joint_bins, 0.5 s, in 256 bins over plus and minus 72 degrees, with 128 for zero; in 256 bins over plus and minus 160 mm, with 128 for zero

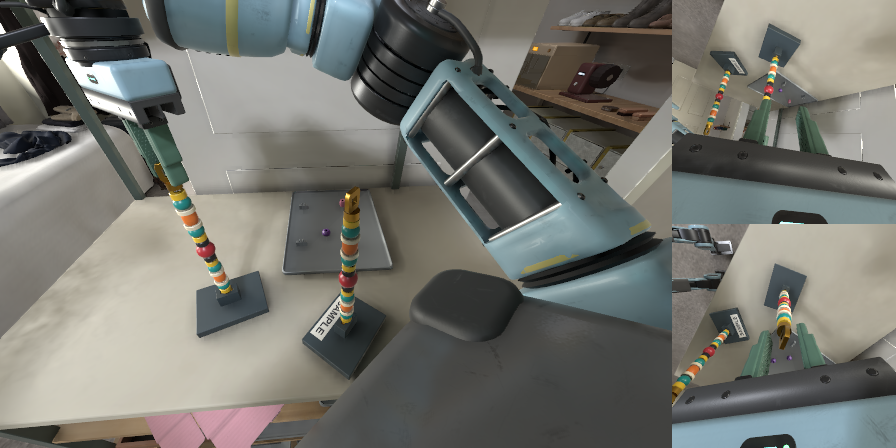R joints 144 17 -89 72 -68 106 -46, 539 -91 315, 0 0 -100, 97 23 0, 33. L joints 123 30 -68 68 120 -89 130, 592 107 294, -6 -67 -74, 100 -9 -1, 34. Torso joints 392. Base. Head -43 40. Camera 182 -58 465, 56 -52 -65, -68 -73 0

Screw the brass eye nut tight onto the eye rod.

128 128 129 128 128 129 25 76 128 128 128 128 128 128 128 78 128 128 128 128 128 128
